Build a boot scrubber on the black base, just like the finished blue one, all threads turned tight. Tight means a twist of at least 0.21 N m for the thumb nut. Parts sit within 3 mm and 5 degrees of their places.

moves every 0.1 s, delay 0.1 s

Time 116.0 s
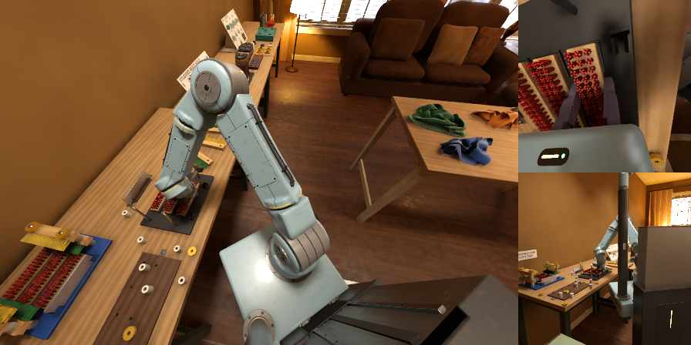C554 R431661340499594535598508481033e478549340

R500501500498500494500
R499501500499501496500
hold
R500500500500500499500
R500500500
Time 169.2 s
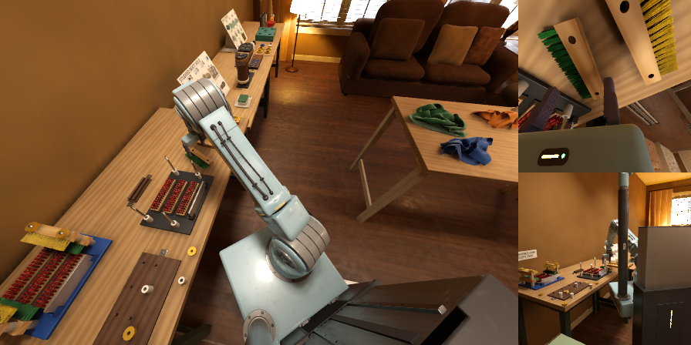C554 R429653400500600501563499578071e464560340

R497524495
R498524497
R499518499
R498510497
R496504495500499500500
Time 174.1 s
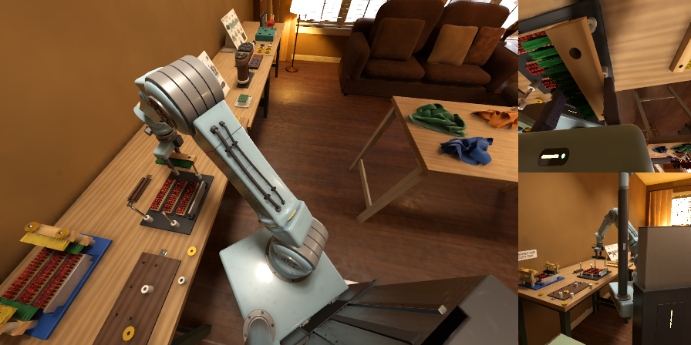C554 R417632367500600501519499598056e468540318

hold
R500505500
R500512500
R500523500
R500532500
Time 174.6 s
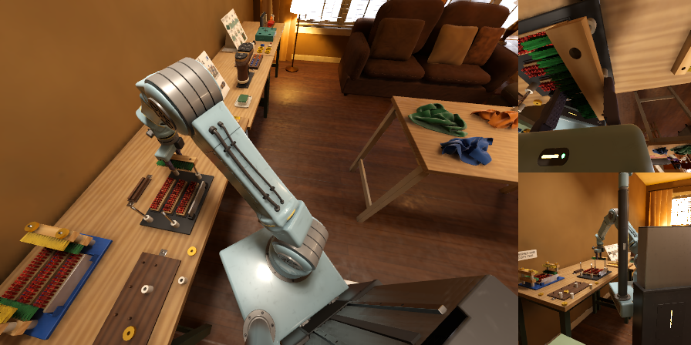C554 R417636367500600501519499598056e467541319

R500536500
R500534500e491514512
R500526499
R500516499
R500507499
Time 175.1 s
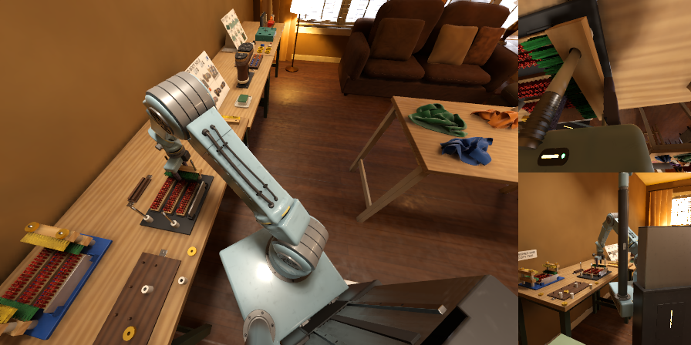C554 R417653367500600501519499598056e462549323

hold
hold
R500500500500500500510
R500500500500500500509
hold
hold
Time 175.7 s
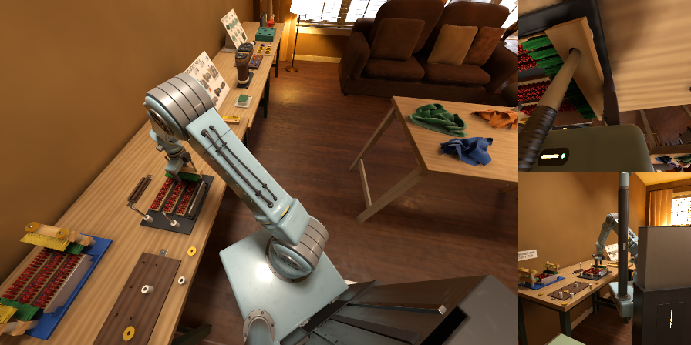C554 R417654367500600501519499598061e461550324

hold
hold
R501494502
R501487504
R501475507500500501500
R502469511500500503506
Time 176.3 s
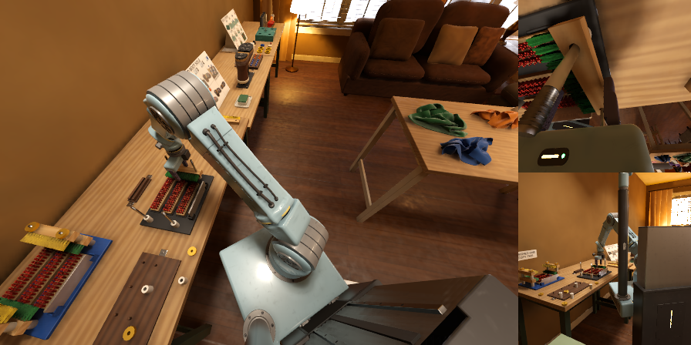C554 R417650368500600501519499598065e462548324

R506480528501500508500
R509497546503500513500
R511506555503500516500
R511506555503500516500
R511506556503499516500
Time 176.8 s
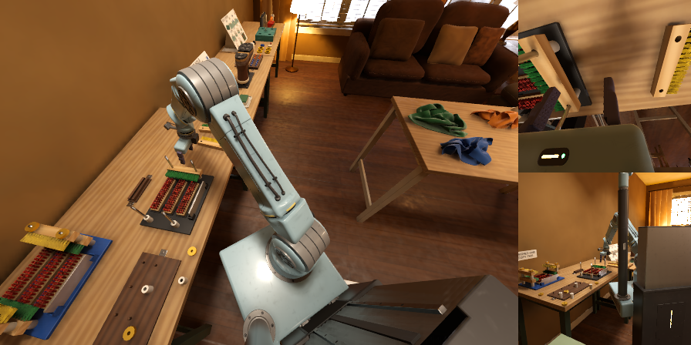C554 R421644389480598505519499598071e473547334

R511507555503499516500
R511506555503500517500e538523545
R511506554503499517500e540528544
R512506556503499517500e538534541
R511506555503500516500e535539538
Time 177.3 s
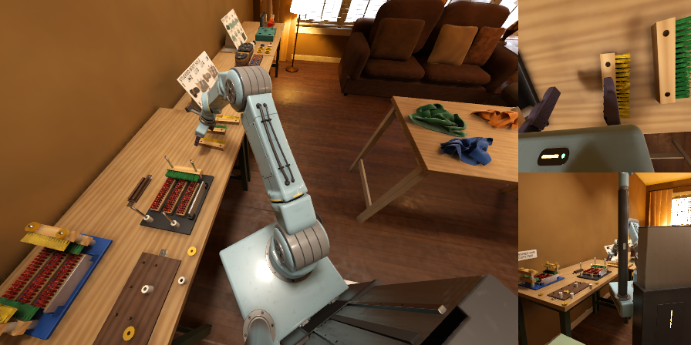C554 R427647419451587509517499598071e491558357

R511506555502500516500
R511506554503499517500
R510505550503499516500
R510505545502500514500
R507504532502500510500
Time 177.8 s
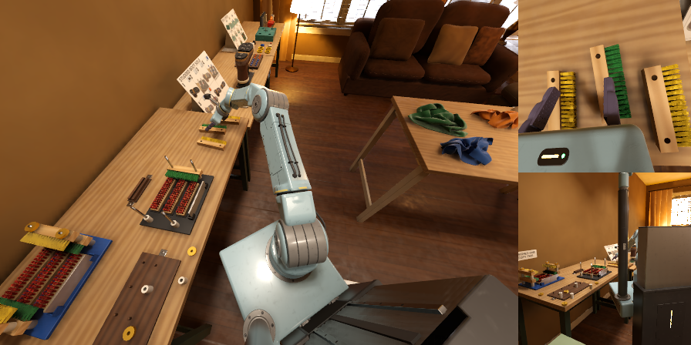C554 R433650445430571512516500599071e506582375

R504503520502500506500
R501501509501500503500
hold
hold
hold
R500505500
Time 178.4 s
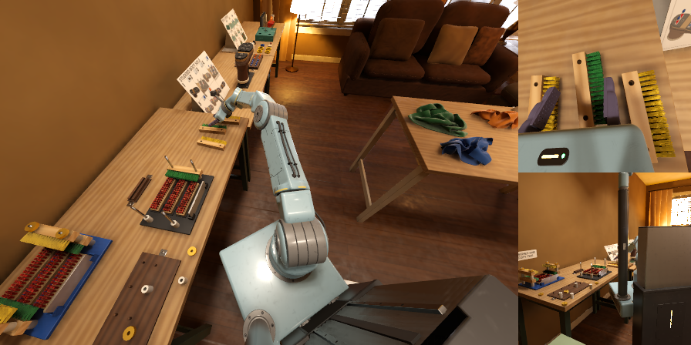C554 R435651455423563513516500599071e507595379

R499511500
R498520500
R498525499500499500500
R499524499
R499518499
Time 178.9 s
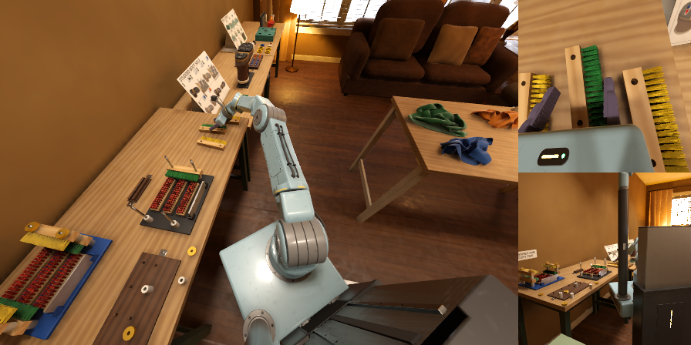C554 R434659455423563512515500599071e507600379

R499510496
R499504494
R500500496
R500500498
hold
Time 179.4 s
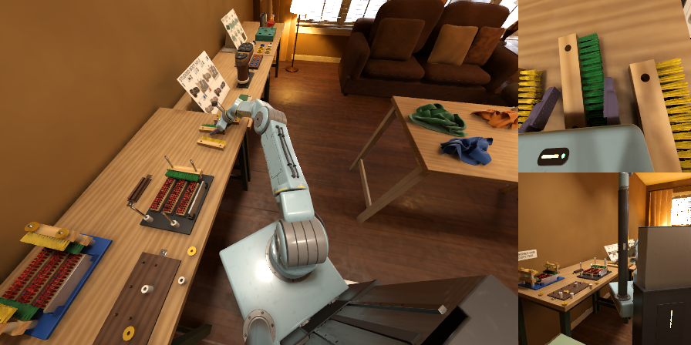C554 R434664453423563512515500599071e507602380

R500500500500500500460
R500500500500500500460
R500500500499500500460
R500500500500500500460
R500500500500500500490
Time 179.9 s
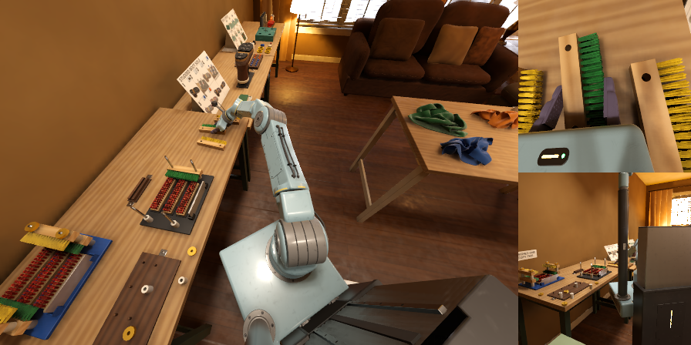C554 R434664453423563512515500599057e507601380

R500500500500500500490
R500500500500500500490
hold
hold
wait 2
R500494500
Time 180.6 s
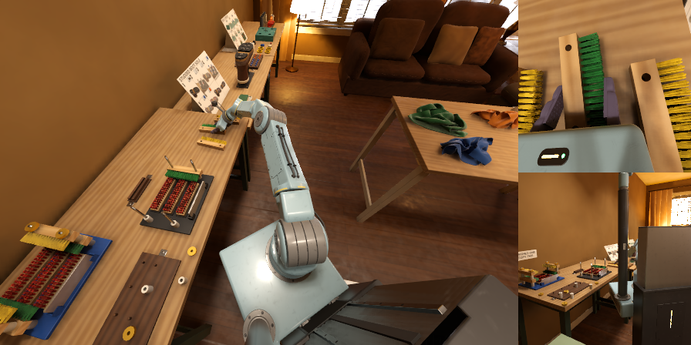C554 R434664453423563512515500599056e508601380

R499487498
R497480488
R494477476
R490481464
R487489455
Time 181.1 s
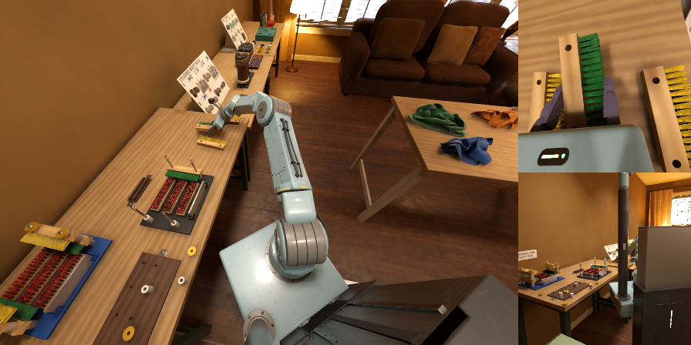C554 R432655446423563512516500599056e510591378

R486495449
R487498449
R486500448
R486502448
R487508454
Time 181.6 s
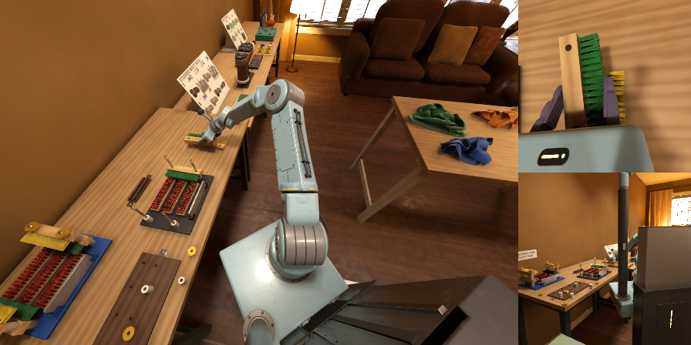C554 R424654418423563512516500599056e517575373

R490516464
R493516475
R496512485499501501500
R498510492
R499509498500500500500
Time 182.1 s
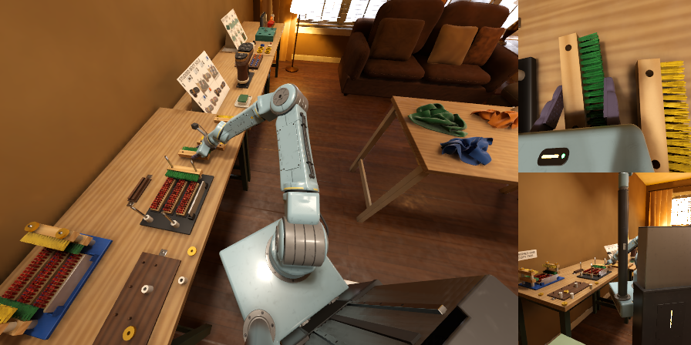C554 R420661403423562513516501599056e522581376

R500508500
R500506500
R500504500
hold
hold
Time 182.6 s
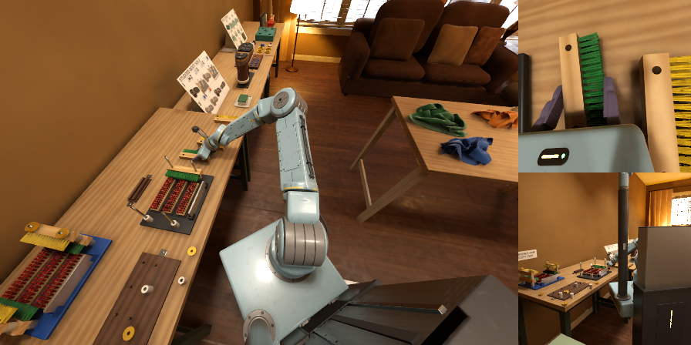C554 R419664403423562513516500599056e522584377

R500499500500500500510
R500500500500500500509
hold
hold
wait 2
R501494502
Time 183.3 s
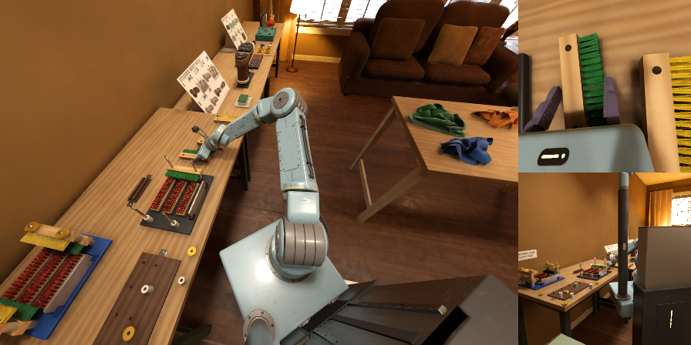C554 R419664403423563513516500599065e522584377

R500488504500500499500
R498483503499500493500
R495479503498500487506e450445470
R493481503497500484500e442452465
R494491504497500482500e439466464
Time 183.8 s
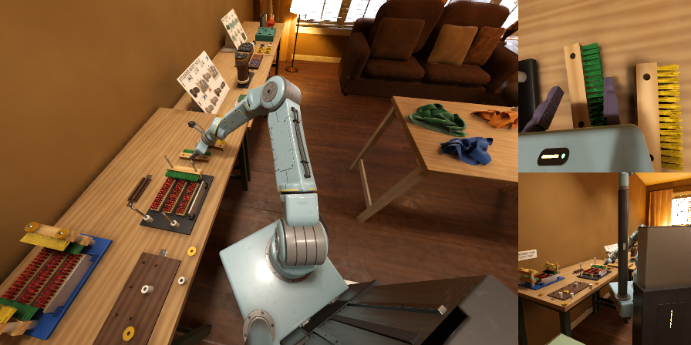C554 R419657404429570511516500599067e511570370

R493496504497500481500e441481467
R492497504497500479500e445493471
R492498505496500475500e444503473
R492499504496500473500
R492498504496501474500
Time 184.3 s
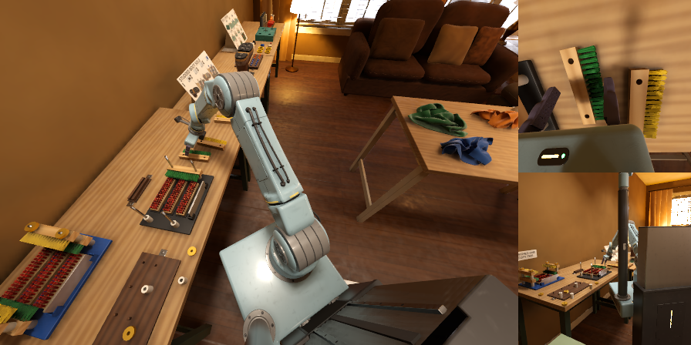C554 R415653407461592506516501599071e480561353

R493498504497501476500
R494499503498500481500
R496500502498500487500
R498500501499500493500
hold
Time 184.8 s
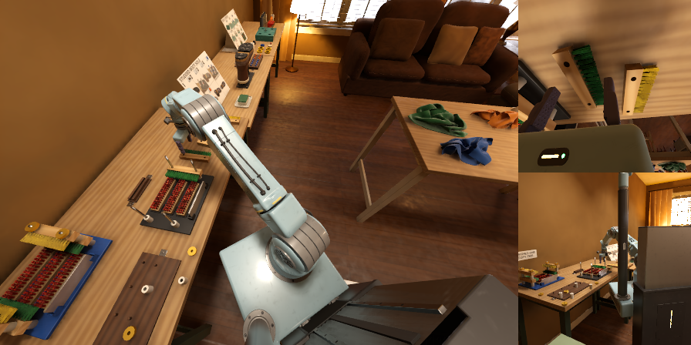C554 R412652408496600501517500599071e461574348

hold
hold
R503503499
R507505497
R512509494
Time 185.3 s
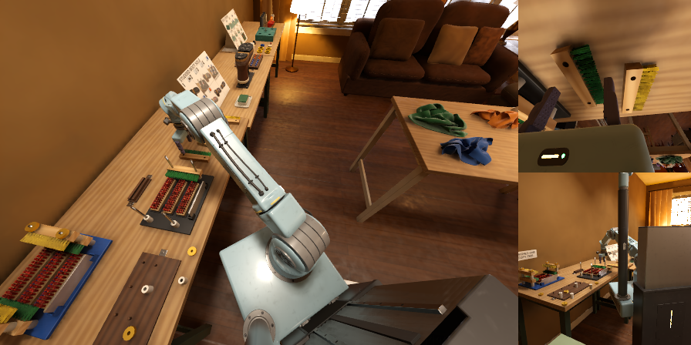C554 R412652408500600501517499599071e460575348

R515514492
R514519493
R510521495
R506519497
R502514498
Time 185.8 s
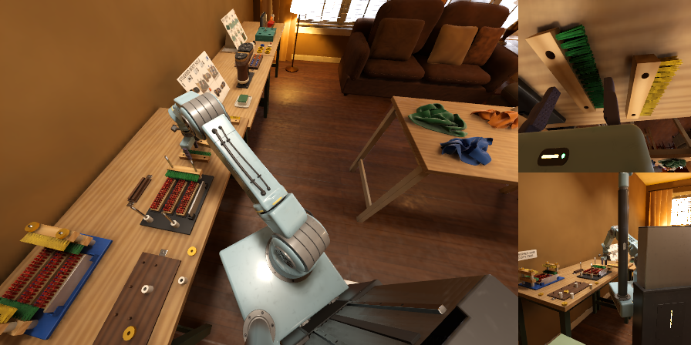C554 R418660405500600501517499599071e462572347

R500509497
R499504494
hold
hold
hold
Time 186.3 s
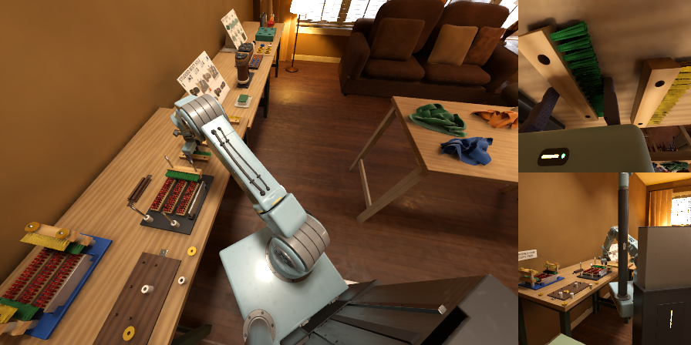C554 R419665403500600501517499599071e461572347

R500500500500501500460
R500500500500501500460
R500500500500500500460
R500500499500500500460
R500500500500500500490
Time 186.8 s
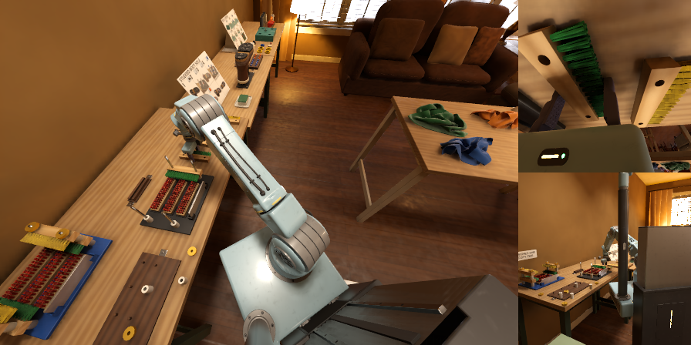C554 R419665403500600501517499598057e461572347

R499500500500500500490
R500500500500500500490
hold
hold
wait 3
R499492500
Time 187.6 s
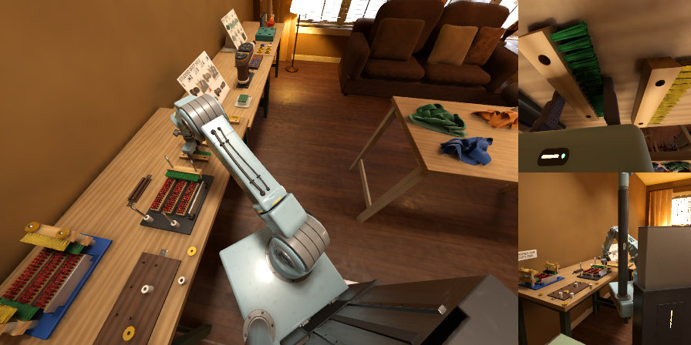C554 R419665403500600501517499598056e461572347

R499482499
R498468492
R497458483
R495451475e508466478
R494450470
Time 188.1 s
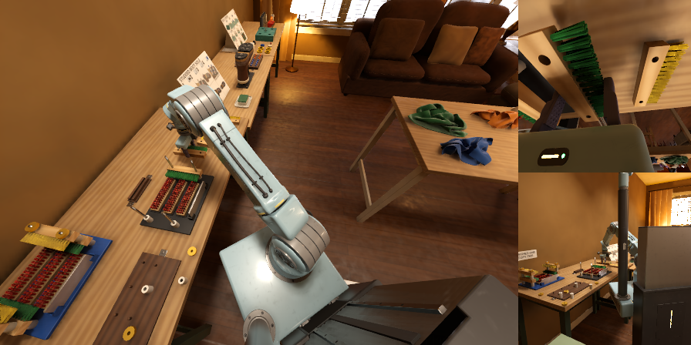C554 R418650398500600501517499598056e463564342

R492452464
R491456459
R490464454
R490473449
R488482444499501499500
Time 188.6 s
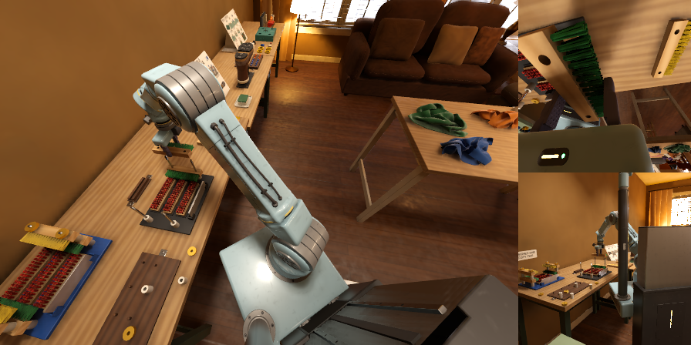C554 R413626375500600501518499598056e467545325

R488490442
R487496441
R488499441500500500500
R488500440
R487500440e502491474
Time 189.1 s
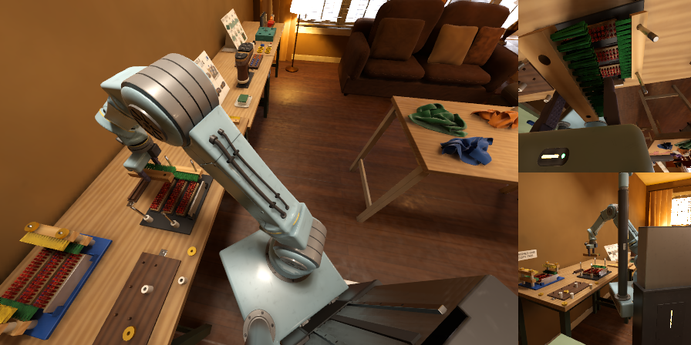C554 R406623343500600501519499598056e468536306

R487500441
R488500443500501500500
R489502444
R490505451
R492508467
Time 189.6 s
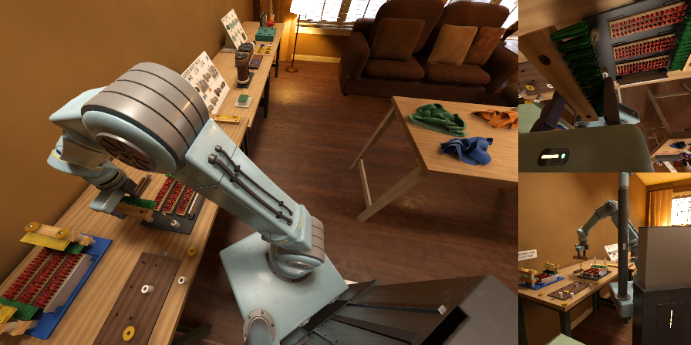C554 R400623312500600501520499598056e468533292

R496510481
R499507492
hold
hold
hold
R502500504
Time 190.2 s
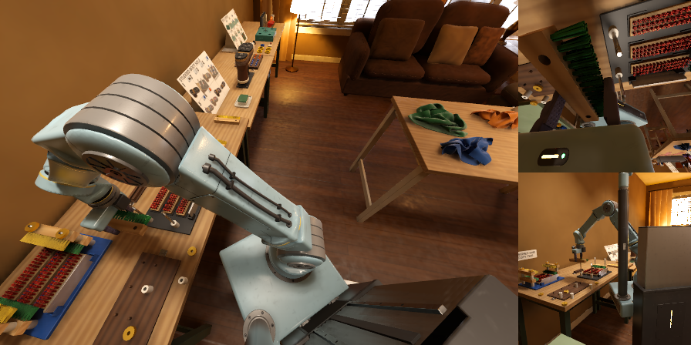C554 R398627304500600501519499598056e466534287

R506500510
R510500517
R514501521
R515502524
R515501524
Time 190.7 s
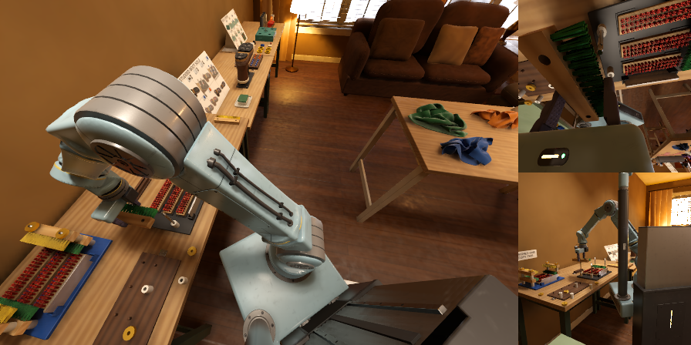C554 R402627311500600501519499598056e468532290

R512504519
R508507513
R504508506
R501506502
R500506500
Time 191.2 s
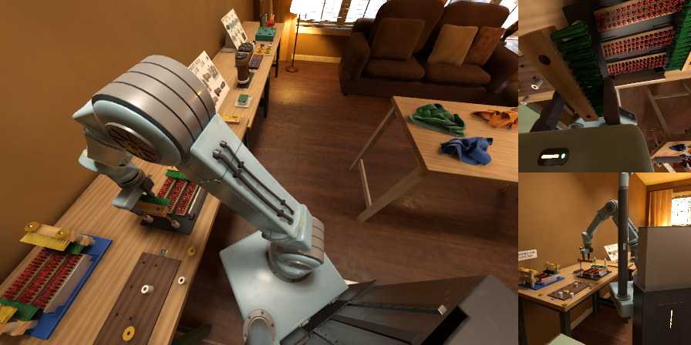C554 R408630319500600500519500598056e469532294

R500505500
R500503500
hold
hold
hold
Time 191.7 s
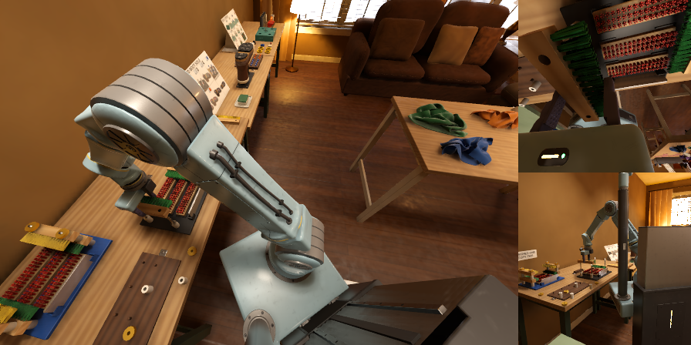C554 R408632320500600501519499598056e468533294

R500505500
R500512500
R500524500
R500532500
R500536500
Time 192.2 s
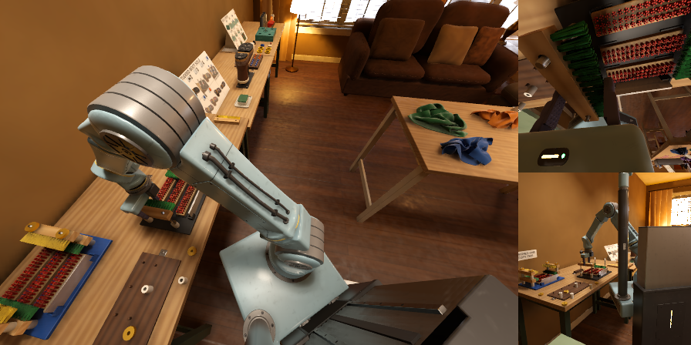C554 R408640320500600501519499598056e465535295

R500534500499500501500
R500526500
R500516500
R500507500e495504497
R501502500e497501495
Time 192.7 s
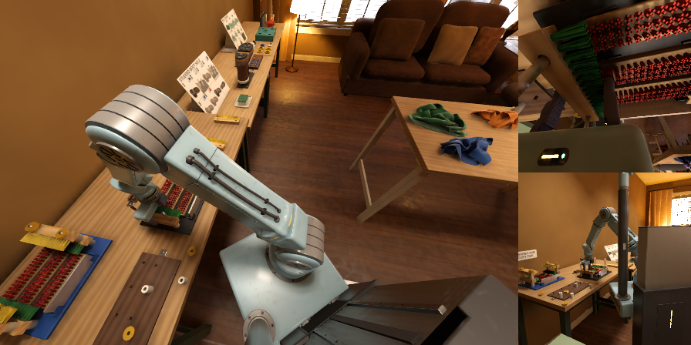C554 R407653320500600500519500598056e457542298

Re500500498
R500500500
R500500500500500500510
R500500500500500500509
R500500500
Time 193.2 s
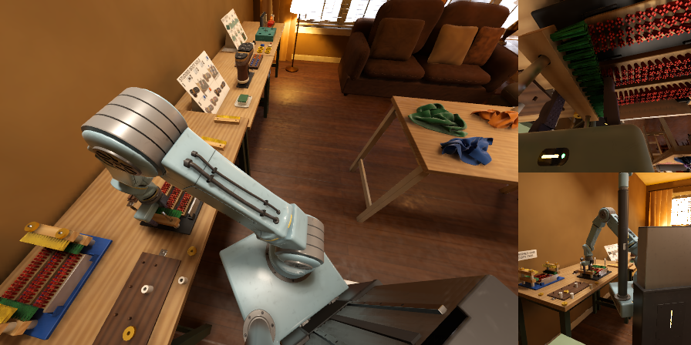C554 R408654320500600500519500598061e457542297

hold
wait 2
R500493502
R500485502501499500500
R501472497501496502500
R500463487500491504469
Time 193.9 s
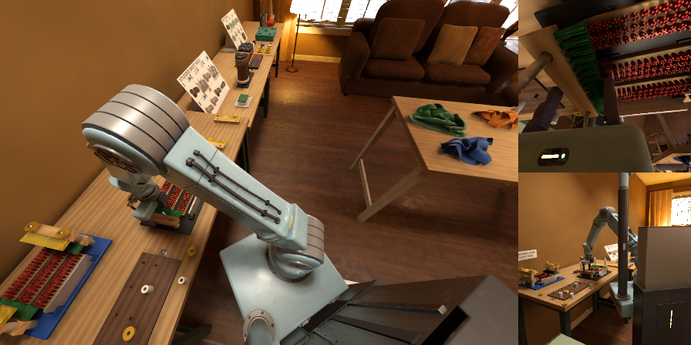C554 R408651320500600500519500598065e458540296

R501470472500482508500
R501484459500473512500
R501492454499469513500
R501496453497468513500
R501503453495469513500
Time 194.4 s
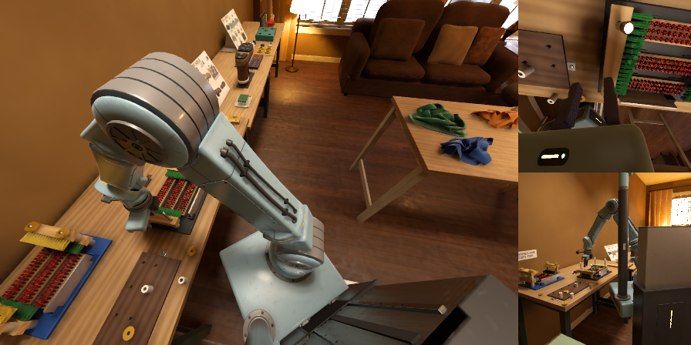C554 R408638303483598497480500598034e472530292

R502509451493469513500
R502515451491469511500
R502519452490469510500
R503519455490471509500
R504517458490473508500
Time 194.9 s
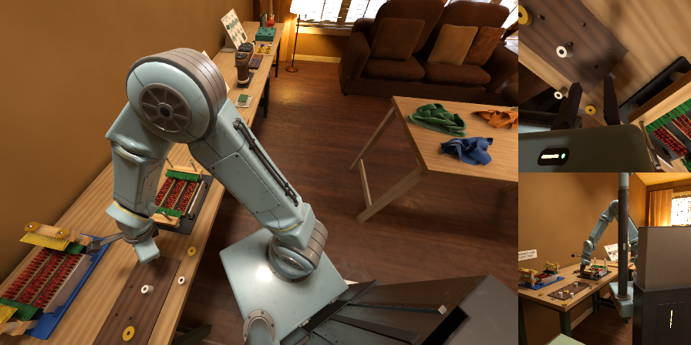C554 R409644277471591470428500570034e472533307

R502512469492480505500
R501508482494488502500
R501504491
hold
R500500499499500500500
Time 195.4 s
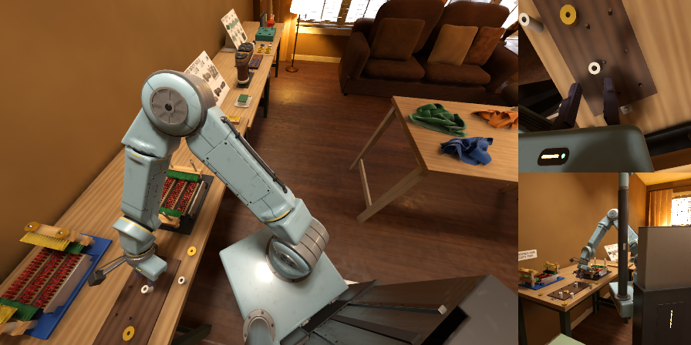C554 R410650263477584451410500544034e464545319

hold
hold
R498503495
R495508491
R494515488
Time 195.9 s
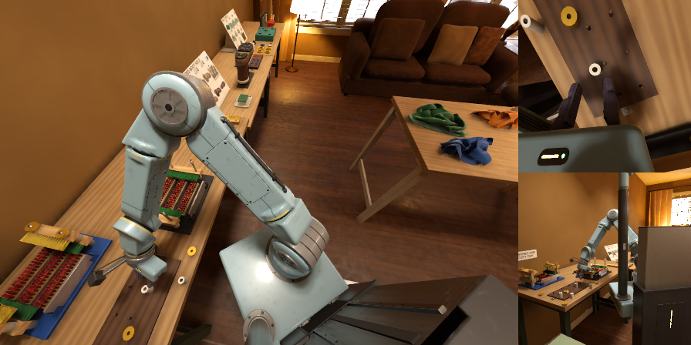C554 R410650262477584451410501544034e463545320

R494521488
R496522493
R499519497
R504511499
R506505497
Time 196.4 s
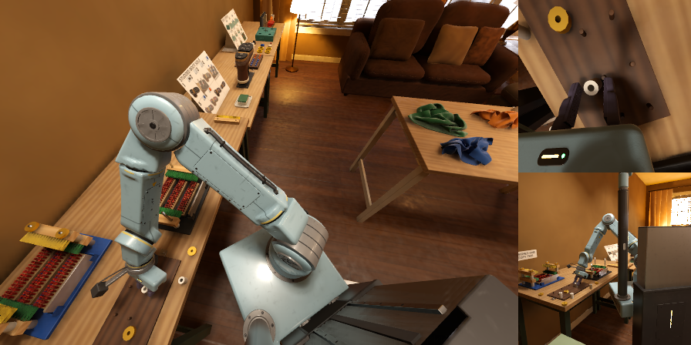C554 R408660257477584450410501544034e454553318

R505501498
hold
hold
R500500500501500500466
hold
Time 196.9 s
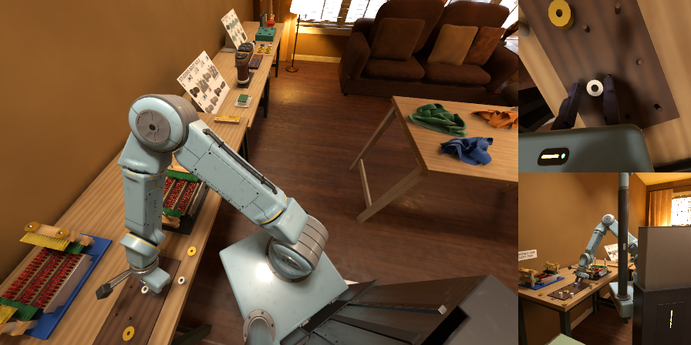C554 R410662256477584451410501544034e454554319

hold
hold
hold
hold
hold
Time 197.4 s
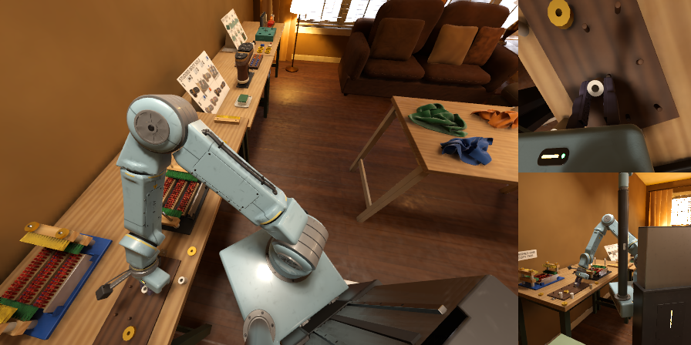C554 R410662256477584451410500544019e454553318

hold
R500494500
R500486501
R502477509
R504470519
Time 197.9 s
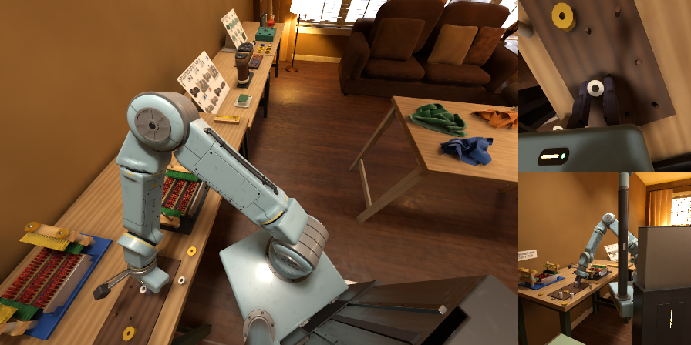C554 R410659257477584451410500544018e456551317

R506468531
R507469540
R508470544
R508470545e539486520
R508470544e538488517
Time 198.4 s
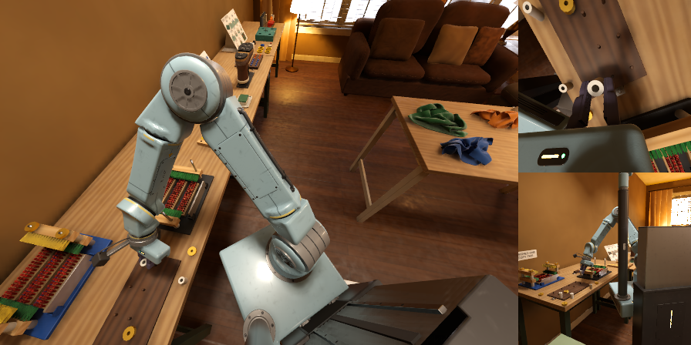C554 R413642274477584451410500544018e475539324

R508470545e536488511
R508471544e533489507
R508474545e529492506
R507483544
R507493541
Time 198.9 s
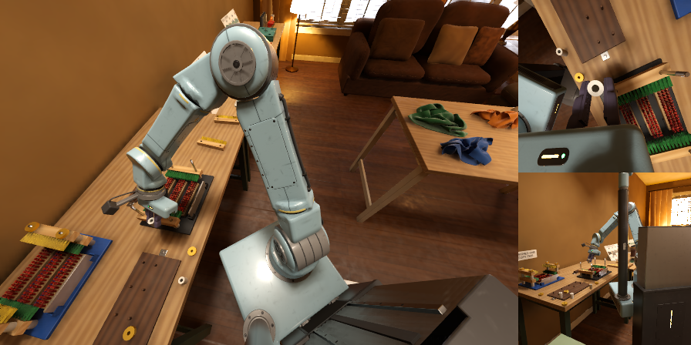C554 R417627296477584451410500544018e494533330

R505502530
R503505517
R501504507500500500500
hold
hold
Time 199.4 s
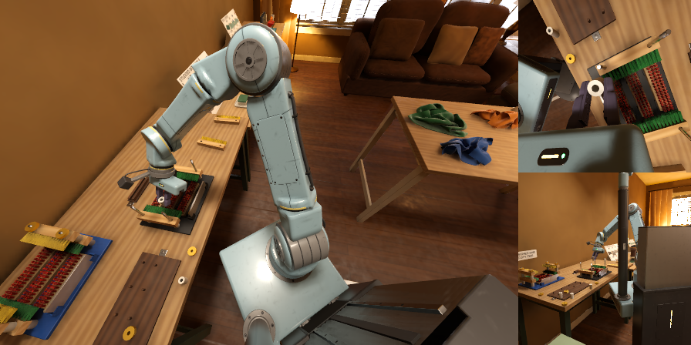C554 R420625312477584451410501544018e498535335

hold
R499500497
R497500494
R495501490
R493503487
